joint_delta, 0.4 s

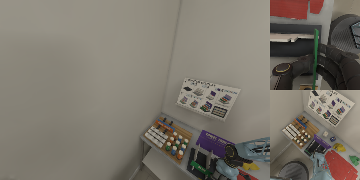R joints 68 35 29 131 -40 27 -155, 401 -317 114, -5 3 -100, -86 51 5, 0, tips 0 -11 175, 30 11 178, 0 11 177, -30 11 178. Torso joints 592. Base. Camera 30 217 953, 88 14 -46, 16 -99 0

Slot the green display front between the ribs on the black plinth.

R489511487499488489511500t500518491i500487494m500489495r500488495
